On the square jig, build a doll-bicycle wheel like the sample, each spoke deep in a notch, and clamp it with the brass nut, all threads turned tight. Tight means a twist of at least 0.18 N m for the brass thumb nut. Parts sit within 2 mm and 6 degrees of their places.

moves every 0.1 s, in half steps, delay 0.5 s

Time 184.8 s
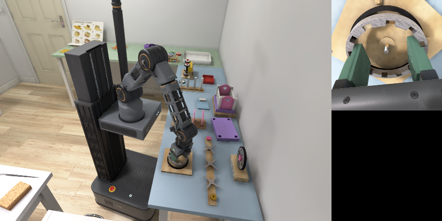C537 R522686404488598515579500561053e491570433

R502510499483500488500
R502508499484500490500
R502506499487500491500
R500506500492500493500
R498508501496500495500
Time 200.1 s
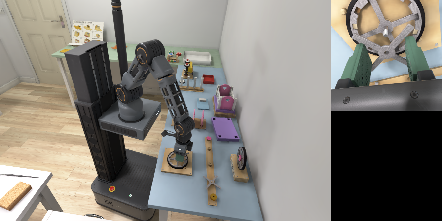C537 R524682401500600500537500593048e487565438

R495514509499494498500
R497518508
R499518503
R500518500
R500516500
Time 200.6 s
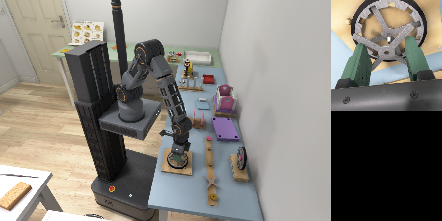C537 R523683402500600500539500592048e487565437

R500512500
R502508499
R500506500
R500502500
hold
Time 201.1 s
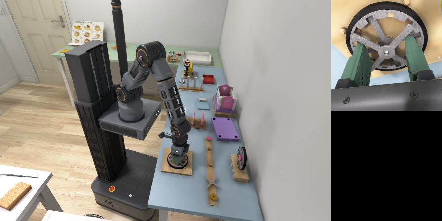C537 R522688403500600500537500593048e489567436

hold
R500504500
R500508500501500502500
R500508500
R500506500500500500510
R500504500500500500503
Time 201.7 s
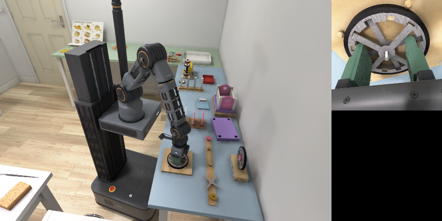C537 R522689403501600500537500593048e490568435

hold
hold
hold
hold
hold
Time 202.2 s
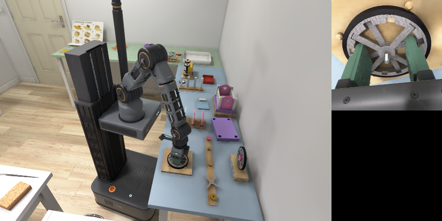C537 R522691403500600500537500593048e490569434

hold
R500482500
R501462497500500500506
R514442487500494500500
R531434473500488500500
R554446454500484500500
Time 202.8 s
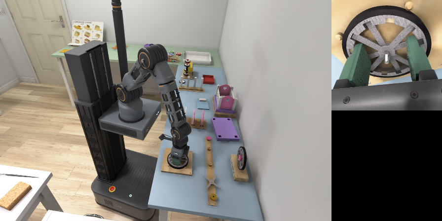C537 R522691403500600500537500593051e490569434

R568468441500480500500
R577488432500478500500
R577500432500478500500
R577508432500480500500
R575516433499480498500
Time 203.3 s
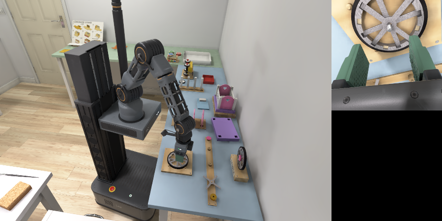C537 R529677398500600500530500595057e487565438

R569520438499480498500
R558520449499480498500
R543518463499482498500
R527516477500484500500
R512510488
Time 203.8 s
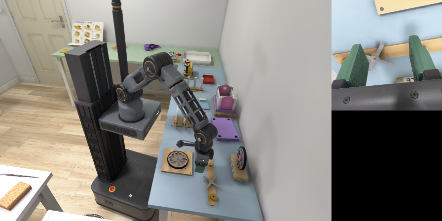C537 R547677381499600501513499599057e496575430

hold
hold
hold
R503526501
R506550504
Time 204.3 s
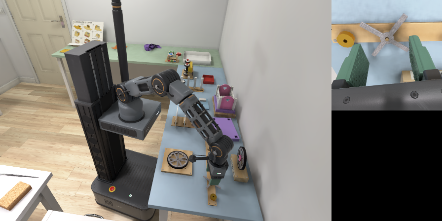C537 R559682371500600501496499600057e505591422

R503548503
R501524502
R500510500
R500508500
hold
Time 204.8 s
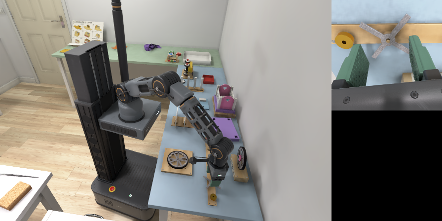C537 R560687371500600501497499600057e506594421

hold
R500500500499500498484
hold
R500500500500500500500
hold
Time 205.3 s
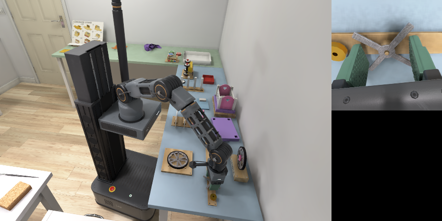C537 R560691371500600501497499600057e507596420

R500500500
hold
hold
R500500500500500500490
hold
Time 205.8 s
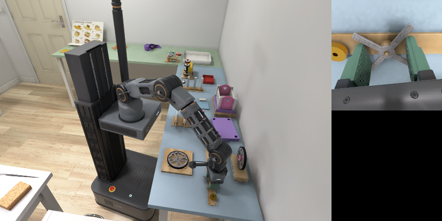C537 R560691371500600500497500600049e507596420

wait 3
R494484505
R484468514
R461464535500498500500
R440472556500496500500
R424480570501494502500
R419484574501494502500
R417488575500494500500
R417490575500492500500
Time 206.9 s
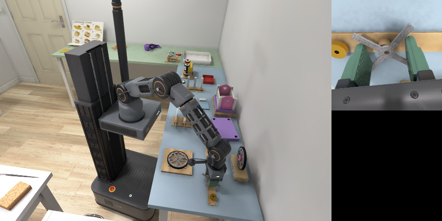C537 R556686375501600500496500600048e504589423

R424494570503492501500
R434500558503494501500
R454506543501494502500
R470508527
R486506513500498500500
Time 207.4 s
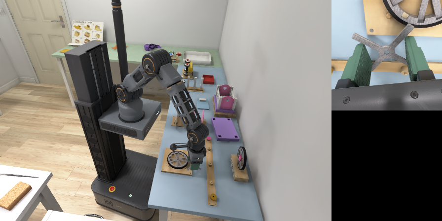C537 R535682394501600500490501600048e492570434

hold
hold
hold
hold
R497506497
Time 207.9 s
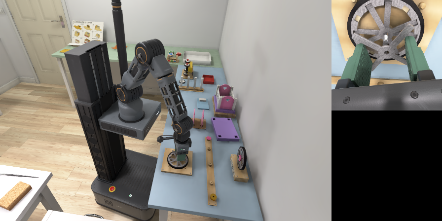C537 R524683404500600500487500599048e487565438

R491512495
R492518497
R497518497
R501518497
R500516500
R500512500
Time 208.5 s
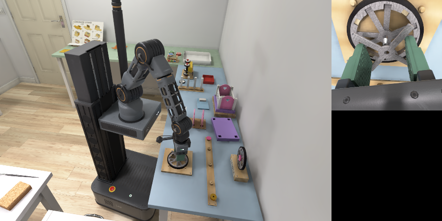C537 R523684403500600500486500599048e487565438

R500508500
hold
R500502500
hold
hold
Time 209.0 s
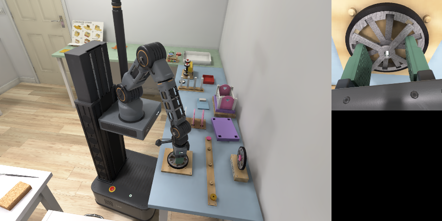C537 R522688403500600500486500599048e489567436

R500504500
R500508500500500500510
R500506500500500500503
hold
hold
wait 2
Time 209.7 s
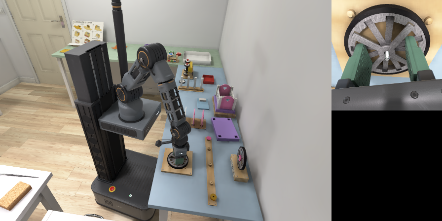C537 R522689403500600500486500599048e490568435

hold
hold
R500482500
R503460503500498500486
R518444516500494500500
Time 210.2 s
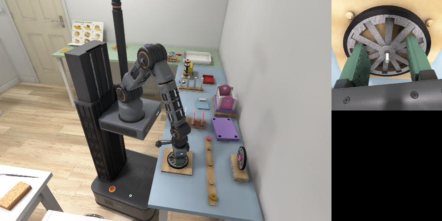C537 R522690403500600500486500599051e490568435

R536440532500490500500
R558452546500486500500
R572470557500484500500
R580488565501484502500
R581498567500484500500
R581506567502482499500
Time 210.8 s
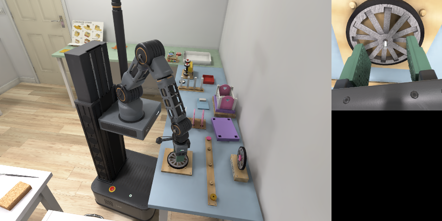C537 R525681405500600500483500599051e487563441

R581512567502482499500
R581518567500482500500
R580520565500482500500
R570522558502482499500
R559522548502484499500
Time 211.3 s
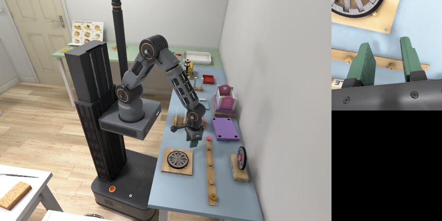C537 R544676421500600500469500595037e494564449

R542518534501486497500
R528514523499488498500
R514508511
hold
hold
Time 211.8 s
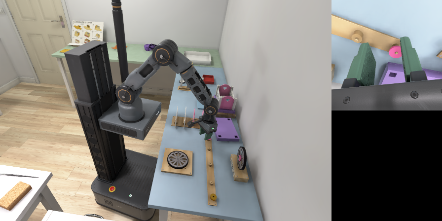C537 R564681438499600500454499589037e507572455

hold
R502518499
R502536499
R502536499
R500522500502498499500
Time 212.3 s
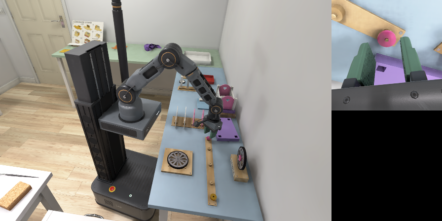C537 R569683442500600500448500586037e510574456

R500512500
R500508500500500500500
R500504500
hold
hold
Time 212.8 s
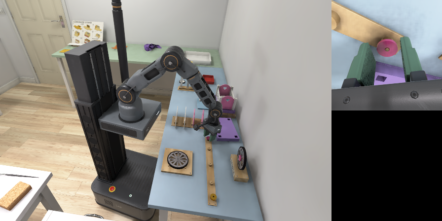C537 R569689442500600500448500585037e513577455

R500500500500500500480
hold
hold
hold
hold
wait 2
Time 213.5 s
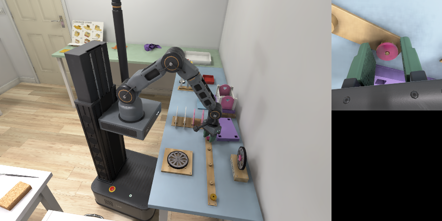C537 R569691442500600500448500585037e513578455

hold
R496484495
R485470487
R460468465500494500500
R437476447500486500500
R423480436500478500500
R417484432501476502500
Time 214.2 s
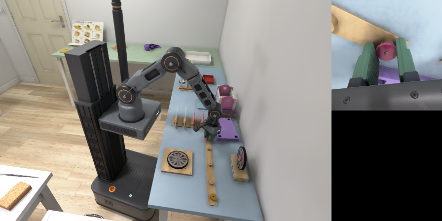C537 R569691442500600500448500585026e513578455

R414488431499476503500
R413490430498474501500
R414492427498474501500
R415494429500474500500
R423496436501474502500
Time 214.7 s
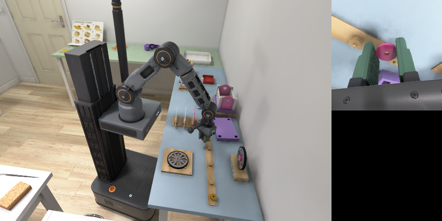C537 R555683430501600501438500579026e501569449

R433500445499476503500
R453504460498478501500
R469508475500482500500
R486506489500490500500
R496502495
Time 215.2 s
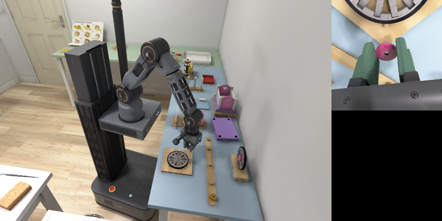C537 R533681411501600501422500562026e490564442

hold
hold
R497508497498500501500
R491516495
R491520495
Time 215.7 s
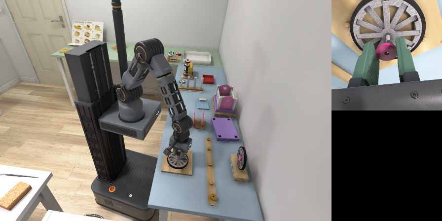C537 R524682404500600500413500550026e487564439

R497520497
R500518500
R500516500
R500514500
R502510499
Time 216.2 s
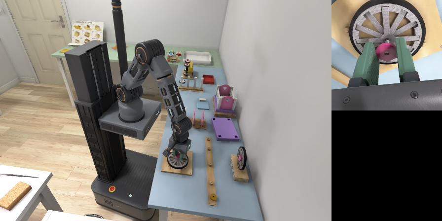C537 R522684403500600499413500550026e487565438

hold
hold
hold
R500502500
R500504500500500500510
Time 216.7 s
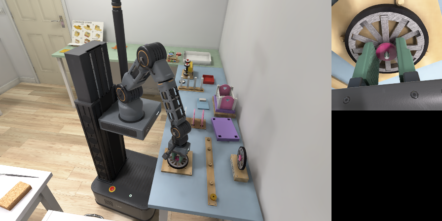C537 R522689403500600499413500550026e489567435

R500504500500500500507
hold
hold
hold
hold
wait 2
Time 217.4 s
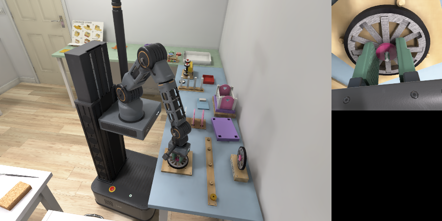C537 R522689403500600499413500550027e490568435

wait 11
R500482500
R502462495500498500504
R514446478500492500500
R531446457500484500500
R546460437500478500500
R554478425501476502500
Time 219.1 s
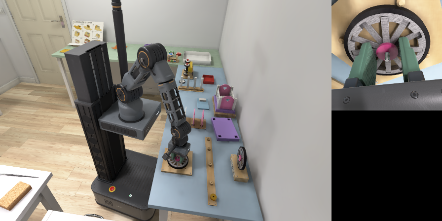C537 R522689403500600499413500550033e490568435

R560492418500474500500
R560500418500474500500
R558508419500474500500
R559512416500472500500
R560516418499472498500
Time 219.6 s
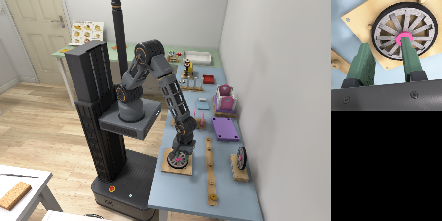C537 R530677393500600499408500539037e489568434

R557518422499474498500
R551520429500474500500
R544520438500474500500
R533518457499476498500
R522514470499480498500
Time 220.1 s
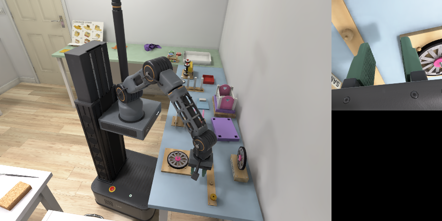C537 R546679371500600500401499514037e499584422

R511508486
hold
hold
hold
R502520499500498500500
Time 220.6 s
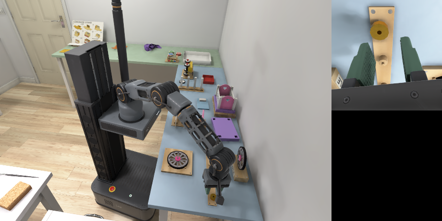C537 R557684355500600501400500491037e505604414

R503540501
R503544501
R502532499
R500520500
R500512500
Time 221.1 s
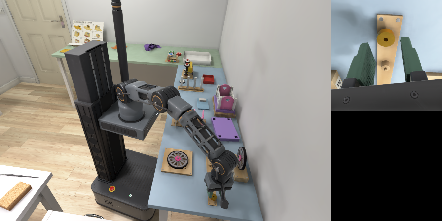C537 R558684354500600500401500488037e505606413

hold
R500500500
R500500500500500500480
hold
hold
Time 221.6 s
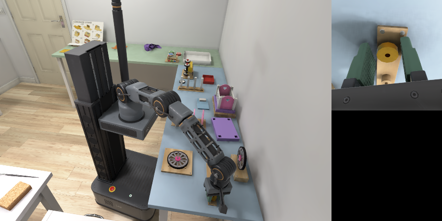C537 R559693354500600500401500488037e506611412

hold
hold
hold
hold
hold
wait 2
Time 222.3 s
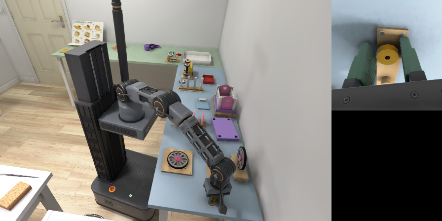C537 R559693354500600500401500488027e506611412

R497482503
R493464510500498500500
R478458530500494500500
R460466553500490500500
R448472570500486500500
R443476578500482500500
R442482581503480501500
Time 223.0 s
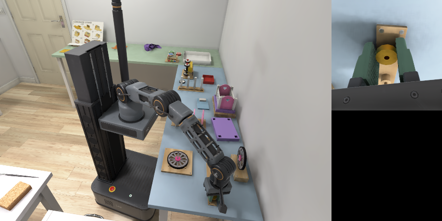C537 R558690355500600500401500487026e505607413

R442486581503480501500
R442490581501482502500
R442492581500482500500
R440494582500482500500
R441496579503482501500
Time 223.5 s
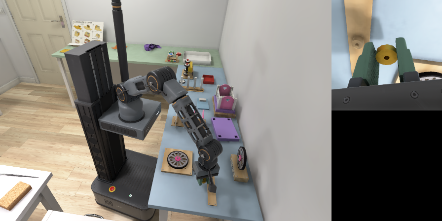C537 R545683372501600500403500474026e498583423

R449498571503482501500
R457502561501482502500
R468506545501484502500
R477508528500486500500
R490504511
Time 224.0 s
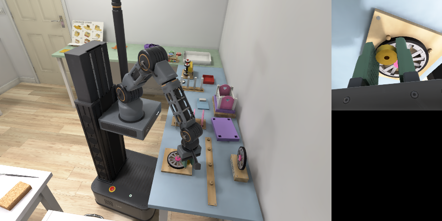C537 R529681394500600500409500458026e489568435

hold
R500500500
hold
R500502500
R505508496
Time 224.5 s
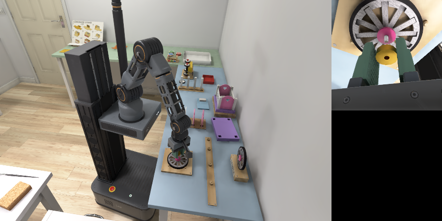C537 R521682404500600500415500447026e485563440

R507514490
R506518493
R503518497
R502514499
R500512500
R500510500
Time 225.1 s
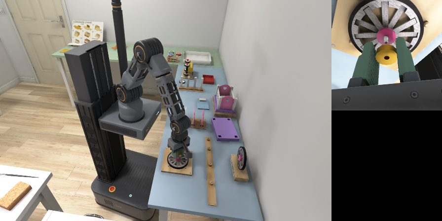C537 R522683403500600500415500447026e487564438

R500506500500506500500
R500504500500546500500
R500504500500588500500
R500504500500610500500
R500504500500614500500
